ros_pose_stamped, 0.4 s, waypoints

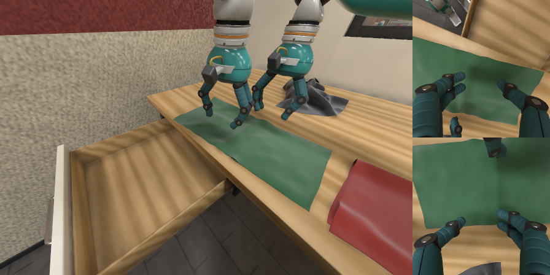R 499 -234 872, -7 7 -99, 82 57 -1, 56, tips 0 -37 145, 12 36 147, -12 36 147. L 480 -93 874, 5 0 -100, 66 75 4, 56, tips 0 37 146, 12 -36 146, -12 -36 146. Base. Head -8 40. Camera 192 -12 1053, 76 -11 -64, -14 -99 0
right_pose: {position: {x: 0.4990, y: -0.2336, z: 0.8715}, orientation: {x: -0.462, y: -0.885, z: -0.017, w: 0.047}}
right_gripper: {position: 0.0555}
right_thumb: {thumb_x: 0.0000, thumb_y: -0.0368, thumb_z: 0.1453}
right_index: {index_x: 0.0115, index_y: 0.0356, index_z: 0.1466}
right_middle: {middle_x: -0.0115, middle_y: 0.0360, middle_z: 0.1467}
left_pose: {position: {x: 0.4802, y: -0.0926, z: 0.8743}, orientation: {x: 0.352, y: 0.936, z: 0.011, w: 0.022}}
left_gripper: {position: 0.0560}
left_thumb: {thumb_x: 0.0000, thumb_y: 0.0373, thumb_z: 0.1455}
left_index: {index_x: 0.0115, index_y: -0.0359, index_z: 0.1463}
left_middle: {middle_x: -0.0115, middle_y: -0.0357, middle_z: 0.1465}
base: {forward: 0.0000, left: 0.0000, turn_left: 0.000}
head: {pan: -0.139, tilt: 0.698}

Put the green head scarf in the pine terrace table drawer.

right_pose: {position: {x: 0.5292, y: -0.2236, z: 0.8532}, orientation: {x: -0.449, y: -0.892, z: -0.024, w: 0.050}}
right_gripper: {position: 0.0560}
right_index: {index_x: 0.0115, index_y: 0.0360, index_z: 0.1466}
right_middle: {middle_x: -0.0115, middle_y: 0.0367, middle_z: 0.1466}
left_pose: {position: {x: 0.4576, y: -0.1070, z: 0.8531}, orientation: {x: 0.442, y: 0.897, z: 0.000, w: 0.001}}
left_gripper: {position: 0.0563}
left_thumb: {thumb_x: 0.0000, thumb_y: 0.0376, thumb_z: 0.1455}
left_index: {index_x: 0.0115, index_y: -0.0360, index_z: 0.1464}
left_middle: {middle_x: -0.0115, middle_y: -0.0360, middle_z: 0.1465}
